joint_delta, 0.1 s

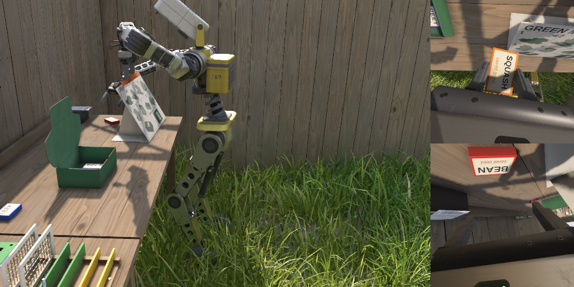R joints 79 36 -100 71 -39 39 -74, 570 -73 896, 19 78 -59, -97 24 0, 110. L joints 145 58 -117 125 124 -92 61, 310 221 1112, 0 0 -100, 0 -100 0, 48. Torso joints 409. Base. Camera -494 1942 1483, 21 -91 -35, -97 -23 2

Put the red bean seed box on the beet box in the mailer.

R430471526439504497437500 L500500500500500500500496 B500500500
